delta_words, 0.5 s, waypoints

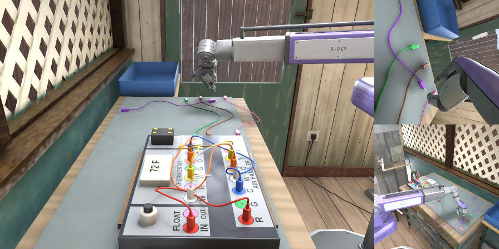R 104 383 1262, 44 88 18, -40 1 92, 9, tips 15 28 122, 15 68 123, 6 36 87, -9 32 78, -19 32 70. Base. Camera 467, 0 40 92, 100 0 0

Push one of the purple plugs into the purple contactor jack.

R right 2 down 16 away 26 tipaway 1 cw 4 tipright 1 open 1t500501500i501500500m500500500r500500499l501501500 B500500500
